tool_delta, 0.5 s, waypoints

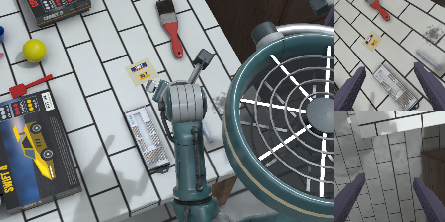R 360 833 588, -2 100 0, -13 0 99, 80. L 47 893 514, -5 84 55, 92 25 -30, 80. Camera 1058, 4 88 47, 100 -4 0

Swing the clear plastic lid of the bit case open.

R500500500 L490488523517518459500
